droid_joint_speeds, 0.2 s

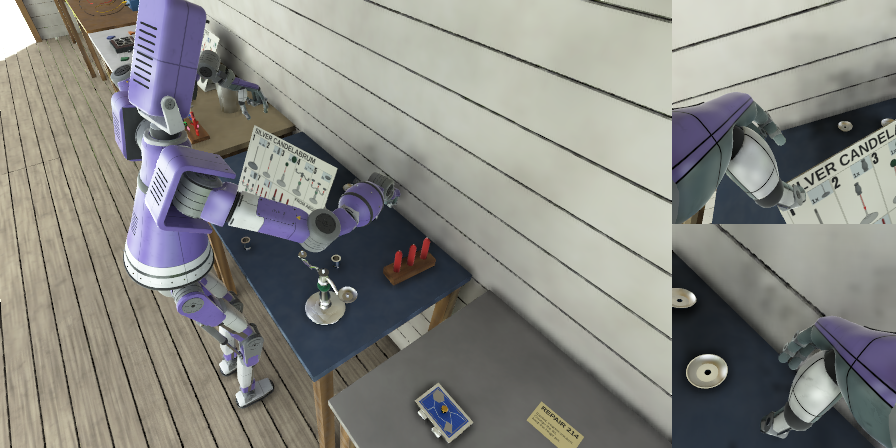R joints 66 32 -56 61 64 -50 2, 619 -186 76, -4 11 -99, 94 33 0, 66, tips 15 6 125, 24 88 126, 6 87 125, -10 40 66. L joints 85 91 -59 132 83 -63 57, 381 265 332, 4 -34 -94, -100 -9 -1, 37, tips 15 -11 124, 15 -82 125, 6 -44 74, -10 -40 66. Torso joints 525. Base. Camera -122 -975 1035, 40 59 -70, 82 -57 -1

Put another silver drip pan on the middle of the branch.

[0.06, -0.28, 0.07, -0.47, 0.63, -0.12, -1.17, 0.31, 0.000, 0.000, 0.000, 0.000, 0.000, 0.000, 0.000, 0.000, 0.000, 0.000, 0.000, 0.000, 0.00, 0.00, 0.00, 0.00, 0.00, 0.00, 0.00, 0.62, 0.000, 0.000, 0.000, 0.000, 0.000, 0.000, 0.000, 0.000, 0.000, 0.000, 0.000, 0.000, 0.000, 0.000, 0.000, 0.00]
